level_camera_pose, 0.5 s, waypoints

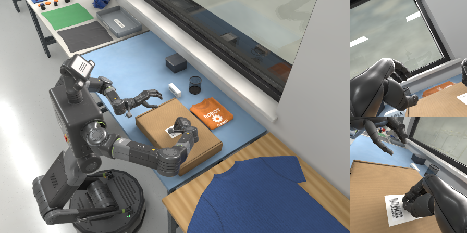R 11 1293 1100, -32 90 31, 0 -33 95, 0, tips 15 41 124, 21 51 126, 4 50 125, -12 51 122, -27 53 109. L -90 1201 1221, 81 55 19, -46 81 -36, 43, tips 15 -18 124, 21 -76 125, 4 -76 125, -12 -77 122, -27 -79 109. Base. Camera 1385, 0 74 68, 100 -1 0
R503823525468590531500467595000t500500500i500500500m500500500r500500500l500500500 L477800555581555519454581464043t500500500i500500500m500500500r500500500l500500500 B500500500

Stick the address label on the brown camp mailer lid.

R496821520467589531500468595000t501503499i499497499m500499500 L475795578581557517451580464057t501506500i500494500m500494500r500494500l500494500
